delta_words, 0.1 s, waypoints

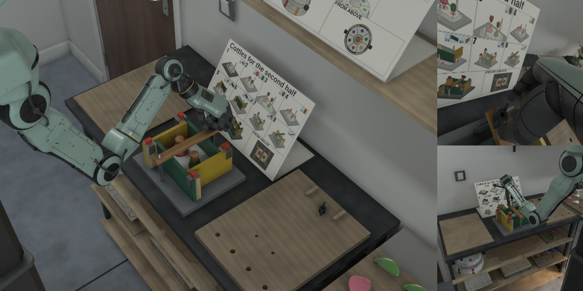R -11 1277 1290, 4 100 -1, 98 -4 -22, 27, tips 16 25 148, 20 90 150, 8 52 89, -13 48 79. Camera 1434, 0 73 69, 100 0 0

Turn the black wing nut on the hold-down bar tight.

R right 24 down 1 away 23 cw 1 open 4t501495500i500499500m500500500r500500500
